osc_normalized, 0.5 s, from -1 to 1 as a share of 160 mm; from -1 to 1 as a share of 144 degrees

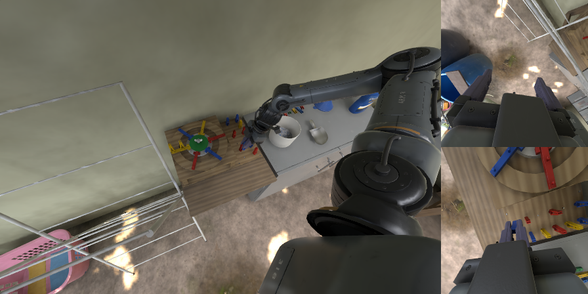R 328 -437 139, 22 26 -94, 77 -64 1, 11. L 320 250 554, 0 0 -100, 0 -100 0, 94. Base. Head -55 62. Camera 197 -53 834, 27 -39 -88, -82 -58 0

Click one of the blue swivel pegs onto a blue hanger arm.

[0.699, 0.220, 0.351, 0.001, 0.000, -0.157, 1.00, 0.000, 0.000, 0.000, 0.000, 0.000, 0.000, -1.00, 0.000, 0.000, 0.000, 0.000, 0.000]
